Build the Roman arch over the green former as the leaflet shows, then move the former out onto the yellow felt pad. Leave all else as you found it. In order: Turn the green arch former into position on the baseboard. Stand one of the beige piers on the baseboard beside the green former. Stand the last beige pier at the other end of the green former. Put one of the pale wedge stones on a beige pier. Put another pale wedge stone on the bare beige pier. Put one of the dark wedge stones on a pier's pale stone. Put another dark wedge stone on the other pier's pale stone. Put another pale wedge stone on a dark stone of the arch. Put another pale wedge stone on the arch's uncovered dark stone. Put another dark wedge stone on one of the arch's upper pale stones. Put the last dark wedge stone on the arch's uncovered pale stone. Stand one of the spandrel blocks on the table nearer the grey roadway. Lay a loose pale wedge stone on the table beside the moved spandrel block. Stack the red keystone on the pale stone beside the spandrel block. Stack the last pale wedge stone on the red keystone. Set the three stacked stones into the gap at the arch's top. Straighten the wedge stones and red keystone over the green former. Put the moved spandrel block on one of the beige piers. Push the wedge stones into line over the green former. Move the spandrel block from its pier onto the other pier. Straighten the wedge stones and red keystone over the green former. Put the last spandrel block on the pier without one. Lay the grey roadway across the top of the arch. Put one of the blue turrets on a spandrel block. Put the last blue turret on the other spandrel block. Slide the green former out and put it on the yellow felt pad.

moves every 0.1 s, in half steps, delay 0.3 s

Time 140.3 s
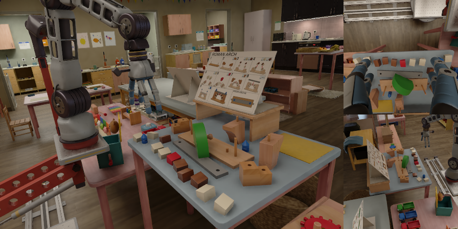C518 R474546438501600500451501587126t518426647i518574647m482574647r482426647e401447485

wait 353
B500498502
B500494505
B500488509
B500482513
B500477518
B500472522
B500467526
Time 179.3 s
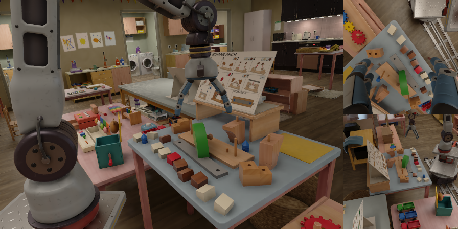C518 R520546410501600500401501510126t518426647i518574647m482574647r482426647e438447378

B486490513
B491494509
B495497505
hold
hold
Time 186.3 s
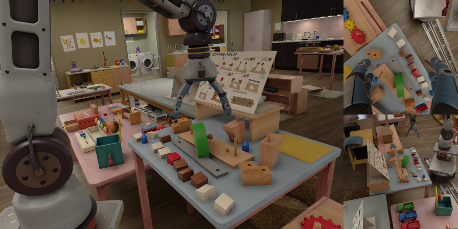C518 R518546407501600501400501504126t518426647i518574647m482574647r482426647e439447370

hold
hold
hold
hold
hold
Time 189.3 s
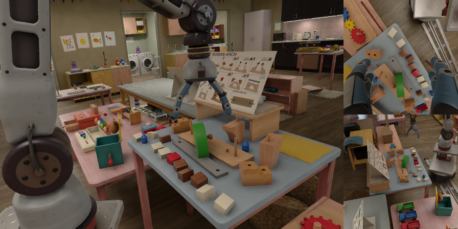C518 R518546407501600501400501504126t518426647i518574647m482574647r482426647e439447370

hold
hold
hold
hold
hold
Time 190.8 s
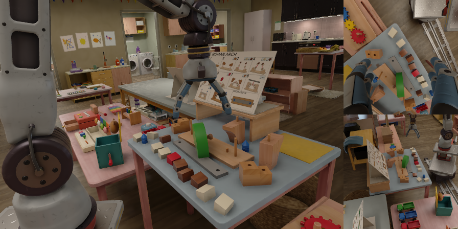C518 R518546407501600501400501504126t518426647i518574647m482574647r482426647e439447370

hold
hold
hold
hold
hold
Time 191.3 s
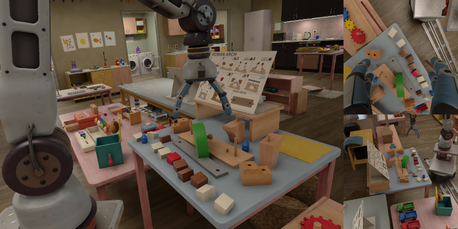C518 R518546407501600501400501504126t518426647i518574647m482574647r482426647e439447370

R503504526504500499500t500503500i500497500m500497500r500503500
R505510554509498498500t500506500i500494500m500494500r500506500
R506524577513498498500t500509500i500491500m500491500r500509500
R507534588516496496500t500510500i500490500m500490500r500510500
R509542593518496497500t500509500i500490500m500490500r500510500
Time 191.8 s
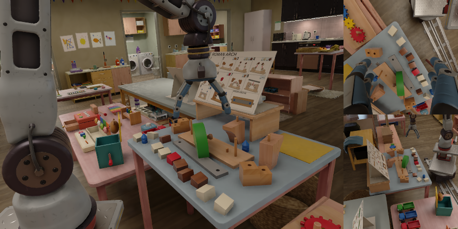C518 R519548414501600504400501503122t518431647i518569647m482569647r482431647e441447371

R509542595518498497500t500507500i500490500m500490500r500510500
R509544595518498497500t500505500i500489500m500489500r500511500
R508544597518496497500t500505500i500489500m500489500r500511500
R509544595520496496500t500506500i500489500m500489500r500511500
R507542594520498496500t500507500i500489500m500489500r500511500
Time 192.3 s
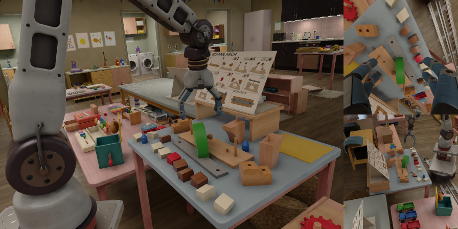C518 R520557436503598517400503501095t518443647i518554647m482554647r482446647e449450380

R507540588518498497500t500508500i500496500m500496500r500504500
R509538582516498496500t500509500i500496500m500496500r500504500
R508536569514498496500t500509500
R505532554511498497500t500505499i500486498m500486498r500514498
R503528532509498498500t500499500i500499500m500499500r500501500
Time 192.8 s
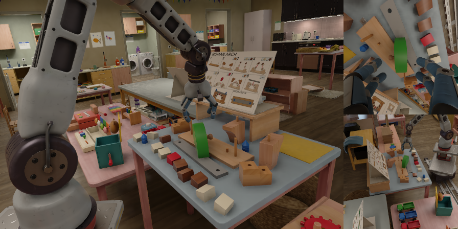C518 R522568460505595532400505499072t518454647i518542647m482542647r482458647e458456391

R502524515t500501500
R501516504
R499508502i500502500m500502500r500498500
hold
hold
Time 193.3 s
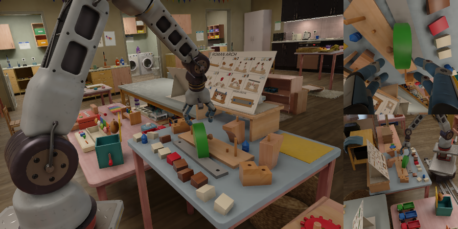C518 R523575468506593537400507498064t518459647i518539647m482539647r482461647e463459396

hold
hold
hold
hold
hold
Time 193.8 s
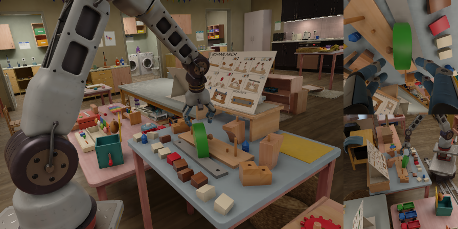C518 R523575468506593537400507498064t518460647i518540647m482540647r482460647e463459396

hold
hold
hold
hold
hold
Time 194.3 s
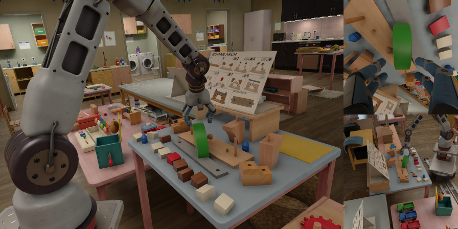C518 R523575468506593537400507498064t518460647i518540647m482540647r482460647e463459396

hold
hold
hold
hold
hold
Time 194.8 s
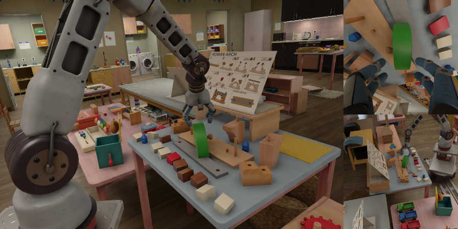C518 R523575468506593537400507498064t518460647i518540647m482540647r482460647e463459396

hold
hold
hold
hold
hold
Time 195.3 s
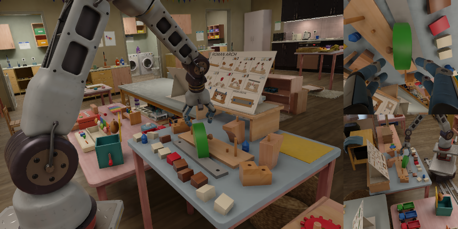C518 R523575468506593537400507498064t518460647i518540647m482540647r482460647e463459396

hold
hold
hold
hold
R500514500t500501500i500499500m500499500r500501500
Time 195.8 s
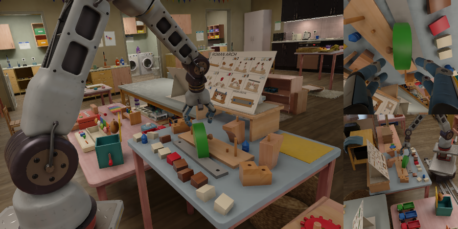C518 R523575468506593537400507498064t518460647i518540647m482540647r482460647e463459396

R498530499502500501500t500505500i500495500m500495500r500505500
R498542501
R498540501t500505500i500495500m500495500r500505500
R499534502t500505500i500495500m500495500r500505500
R500526500t500505500i500495500m500495500r500505500
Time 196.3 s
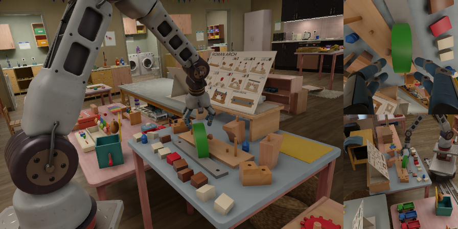C518 R523580468506592538400507499057t518464647i518536647m482536647r482464647e465461398

R500518500t500505500i500494500m500494500r500506500
R500512500t500506500i500494500m500494500r500506500
Rt500506500i500494500m500494500r500506500
Rt500501499i500498499m500498499r500502499
Rt500511496i500483495m500483495r500517495
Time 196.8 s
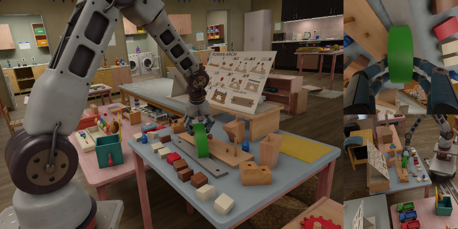C518 R523586468506592538400507498042t518472647i518529647m482529647r482471647e467463400

Rt500522492i500468488m500468488r500531488
Rt500529488i500459481m500459481r500541481
R500498500500502500500r500540481
R500486500499506502500
R500474500499510504500
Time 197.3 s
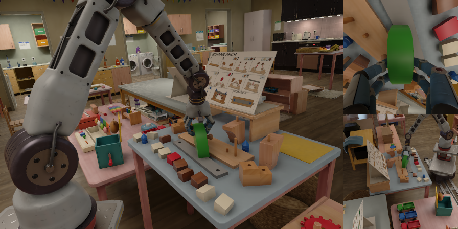C518 R523586468506592538400507499038t518473646i518527646m482527646r482473646e468463400

R500470500496520505500
R500476500493530508500
R499478502493536510500
R502480501493538510500
R502480501493538510500
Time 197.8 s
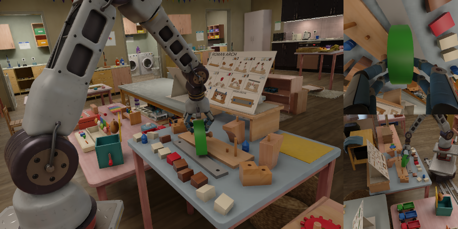C518 R522581468507594534401502515038t518474646i518527646m482527646r482473646e465461399

R501482502493538510500
R503482503491538510500
R503482503491540508500
R503480503494540506500
R501482502494540506500
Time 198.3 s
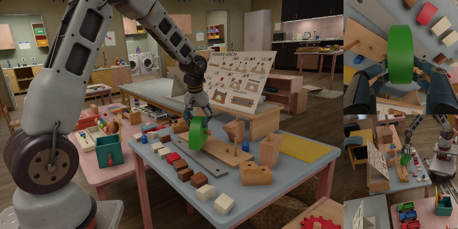C518 R523577469508597524412495548038t518474646i518527646m482527646r482473646e463461400

R503482505494540506500
R505484506492540506500
R506484506493540504500
R508486507493540504500
R510488509495542503500
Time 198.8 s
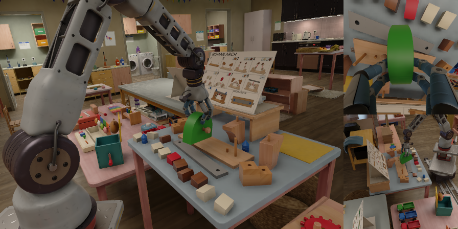C518 R524573469510598515435495576038t518474646i518527646m482527646r482473646e462461402

R512492510495542503500
R512496510494540500500
R514500510494540500500
R513504512494540500500
R512506510496540501500
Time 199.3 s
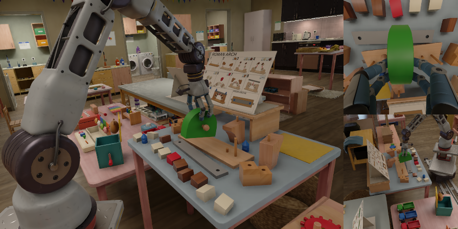C518 R526571471512599507463498593038t518474646i518527646m482527646r482473646e463463406

R511508512494540498500
R512506510495540496500
R510510509495540496500
R510508507495540496500
R510510509495540494500
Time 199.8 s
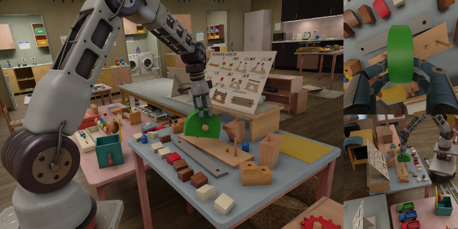C518 R530573474513599497502503600038t518474646i518527646m482527646r482473646e466468412

R510510509495540494500
R510510509495540494500
R510510509496540493500
R510508509496540493500
R510508509497540491500
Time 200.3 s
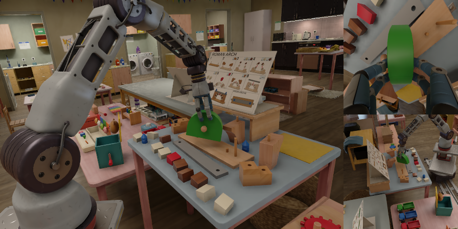C518 R532576476515598488534506594038t518474646i518527646m482527646r482473646e469473417

R510512509497540491500
R508510509497540491500
R508512509495538490500
R508510509495538488500
R508512507497536489500
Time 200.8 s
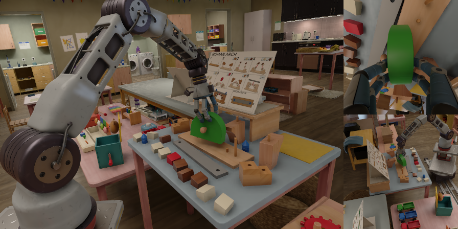C518 R535579478516597480565505576038t518474646i518527646m482527646r482473646e471479423

R507510504497532489500
R503512503498522493500
R499512502499512496500
R500508500499506498500
R500504500
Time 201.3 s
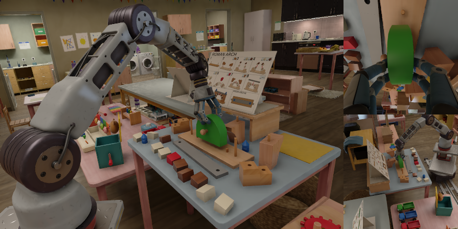C518 R536582479518594472584500554038t518474646i518527646m482527646r482473646e473485428

hold
hold
hold
hold
hold
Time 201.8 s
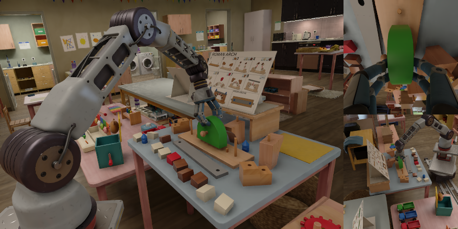C518 R536583479518594471586500551038t518474646i518527646m482527646r482473646e474486429

hold
hold
hold
hold
hold
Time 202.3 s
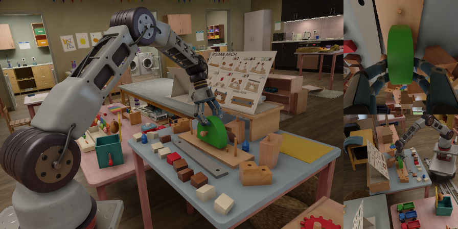C518 R536583479518594471586500551038t518474646i518527646m482527646r482473646e474486428

hold
hold
R498504501502500501500
R497510503
R498512501
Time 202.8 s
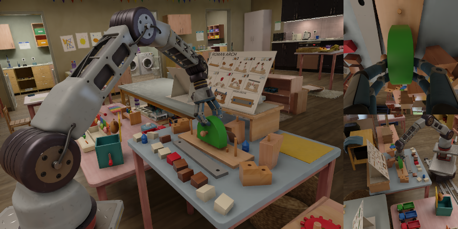C518 R536583479518594471586500551038t518474646i518527646m482527646r482473646e474486428

R499510502
R500506500
hold
hold
hold
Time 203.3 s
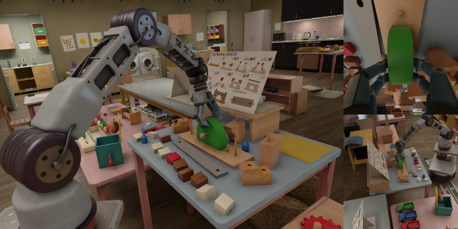C518 R536586480518594471586500551038t518474646i518527646m482527646r482473646e474487429

hold
hold
hold
hold
hold
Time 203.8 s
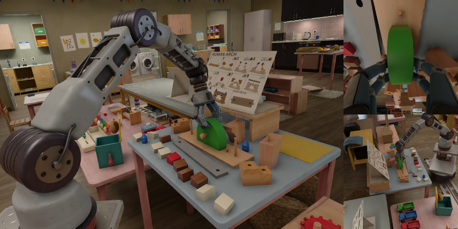C518 R536586479518594471586500551038t518474646i518527646m482527646r482473646e474487429

hold
hold
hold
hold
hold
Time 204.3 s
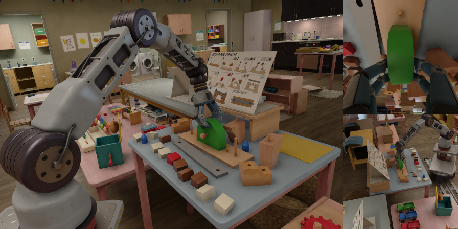C518 R536586479518594471586500551038t518474646i518527646m482527646r482473646e474487429

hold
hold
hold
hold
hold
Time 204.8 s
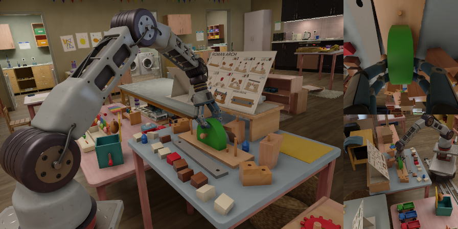C518 R536586479518594471586500551038t518474646i518527646m482527646r482473646e474487429

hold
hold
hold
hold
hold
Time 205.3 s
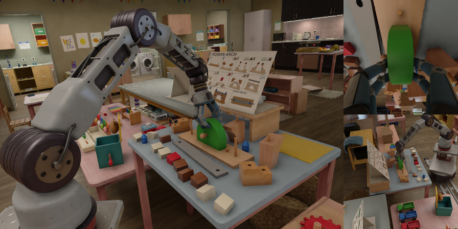C518 R536586479518594471586500551038t518474646i518527646m482527646r482473646e474487429

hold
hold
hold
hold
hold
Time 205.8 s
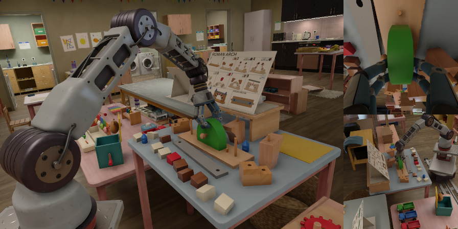C518 R536586479518594471586500551038t518474646i518527646m482527646r482473646e474487429

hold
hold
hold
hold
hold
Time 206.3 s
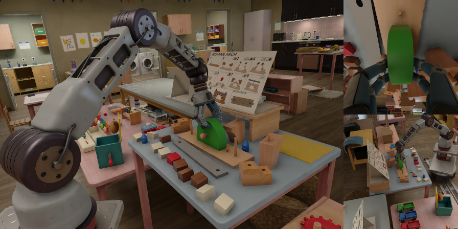C518 R536586479518594471586500551038t518474646i518527646m482527646r482473646e474487429

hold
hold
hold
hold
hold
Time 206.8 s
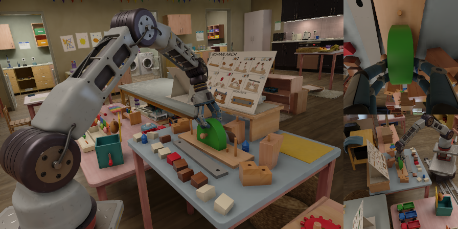C518 R536586479518594471586500551038t518474646i518527646m482527646r482473646e474487429

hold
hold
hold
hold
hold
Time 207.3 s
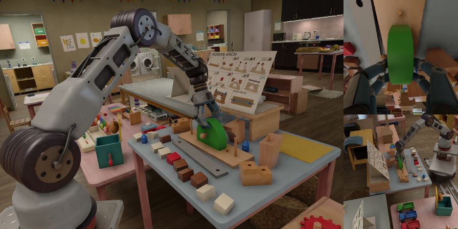C518 R536586479518594471586500551038t518474646i518527646m482527646r482473646e474487429

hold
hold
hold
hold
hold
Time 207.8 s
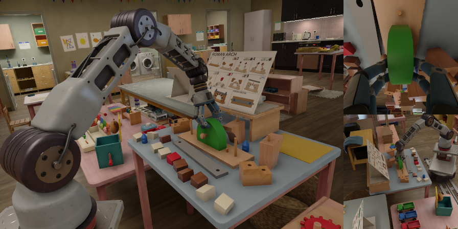C518 R536586479518594471586500551038t518474646i518527646m482527646r482473646e474487429

Rt500527490i500460481m500460481
hold
hold
hold
hold
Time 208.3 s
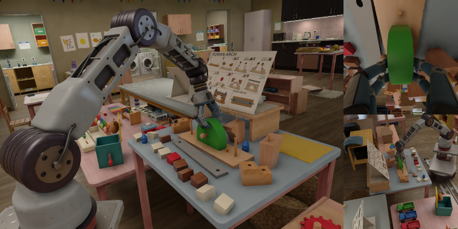C518 R536586479518594471586500551038t518474646i518527646m482527646r482473646e474487429

hold
hold
hold
hold
hold
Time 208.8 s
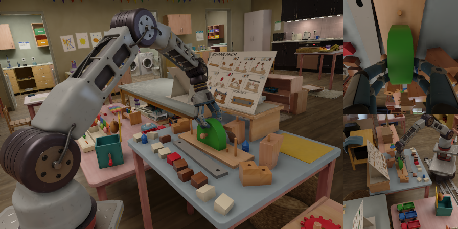C518 R536586479518594471586500551038t518474646i518527646m482527646r482473646e474487429

hold
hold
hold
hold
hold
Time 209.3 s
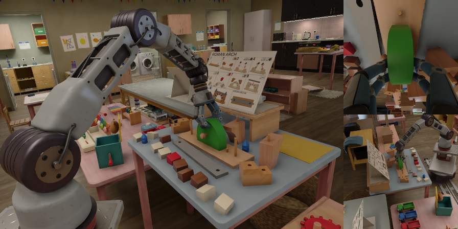C518 R536586479518594471586500551038t518474646i518527646m482527646r482473646e474487429

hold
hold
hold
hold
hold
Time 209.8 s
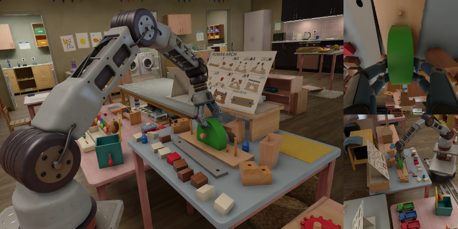C518 R536586479518594471586500551038t518474646i518527646m482527646r482473646e474487429

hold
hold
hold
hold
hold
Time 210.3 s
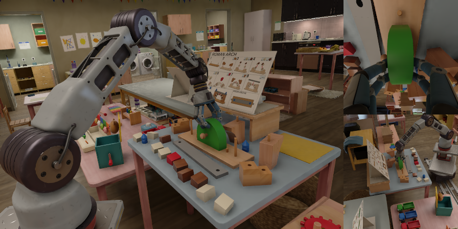C518 R536586479518594471586500551038t518474646i518527646m482527646r482473646e474487429

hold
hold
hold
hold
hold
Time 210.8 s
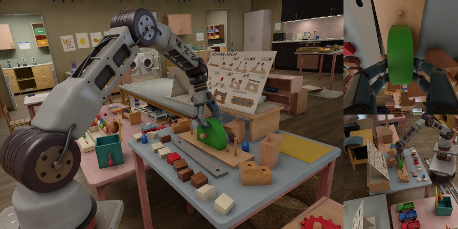C518 R536586479518594471586500551038t518474646i518527646m482527646r482473646e474487429

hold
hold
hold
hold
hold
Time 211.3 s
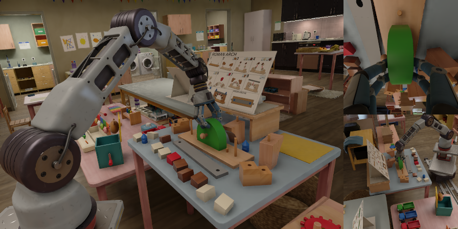C518 R536586479518594471586500551038t518474646i518527646m482527646r482473646e474487429

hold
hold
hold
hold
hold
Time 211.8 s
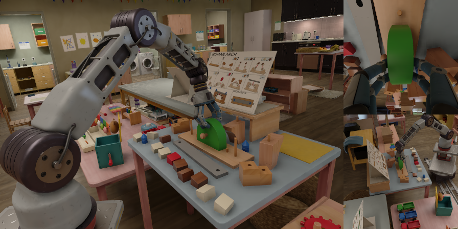C518 R536586479518594471586500551038t518474646i518527646m482527646r482473646e474487429

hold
R500500500t500521493i500469487m500469487r500531487
Rt500507498i500489497m500489497r500511497
Rt500499500i500500501m500500501r500500501
Ri500501500m500501500r500499500
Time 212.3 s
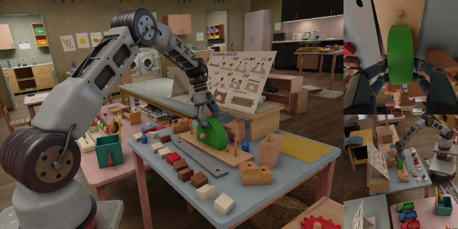C518 R536586479518594471586500551038t518473646i518527646m482527646r482473646e474487429

hold
Rt500500499i500500499m500500499r500500499
Rt500498500i500502500m500502500r500498500
Rt500493500i500507500m500507500r500493500
Rt500489500i500510500m500510500r500489500
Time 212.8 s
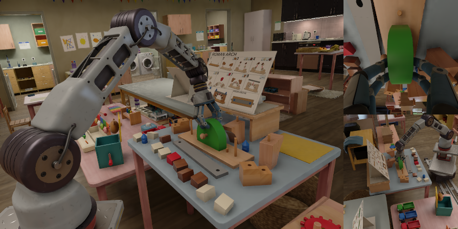C518 R536586479518594471586500551043t518471646i518530647m482529647r482471647e474487429

R500496500t500490500i500510500m500510500r500489500
R500478500r500493500
R500454500r500497500
R499434498502498501500
R502428492501494502500
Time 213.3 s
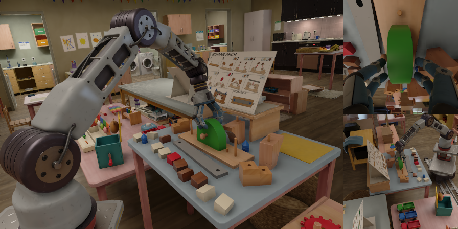C518 R536584479518594471586500551065t518459646i518540647m482540647r482459647e474486429

R510442466502486507500
R520470439503476511500
R527494416504468516500
R529512411504464516500
R532522407506464514500
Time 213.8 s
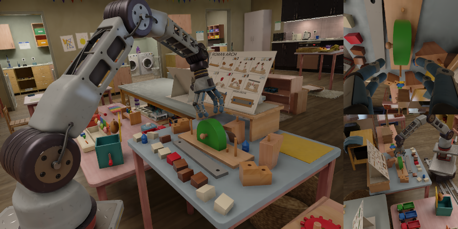C518 R538570473516595475580502560067t518459646i518541647m482541647r482458647e472477421

R530528409506464514500
R530530409506464514500
R529530411507464512500
R530530409509464511500
R529530411509464511500
